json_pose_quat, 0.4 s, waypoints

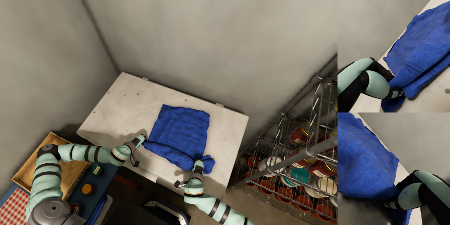R 459 -106 60, 26 2 -97, 96 8 26, 0, tips 13 32 106, 17 41 105, 7 41 106. L 460 200 61, 26 -2 -97, -96 9 -26, 0, tips 11 -30 105, 18 -41 105, 4 -42 106. Base. Camera 262 -120 966, 40 27 -88, 42 -90 -8
{"right": {"position": [0.459, -0.106, 0.060], "rotation": [0.089, 0.672, 0.729, 0.096], "gripper": 0.000, "thumb": [0.013, 0.032, 0.106], "index": [0.017, 0.041, 0.105], "middle": [0.007, 0.041, 0.106]}, "left": {"position": [0.460, 0.200, 0.061], "rotation": [0.087, -0.668, 0.732, -0.096], "gripper": 0.000, "thumb": [0.011, -0.030, 0.105], "index": [0.018, -0.041, 0.105], "middle": [0.004, -0.042, 0.106]}, "base": [0.000, 0.000, 0.000]}

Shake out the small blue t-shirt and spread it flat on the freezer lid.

{"right": {"position": [0.459, -0.106, 0.057], "rotation": [0.077, 0.674, 0.730, 0.081], "gripper": 0.017, "thumb": [0.012, 0.018, 0.107], "index": [0.018, 0.063, 0.108], "middle": [0.004, 0.060, 0.108]}, "left": {"position": [0.460, 0.200, 0.057], "rotation": [0.073, -0.670, 0.734, -0.079], "gripper": 0.019, "thumb": [0.012, -0.017, 0.107], "index": [0.019, -0.063, 0.109], "middle": [0.002, -0.066, 0.108]}}
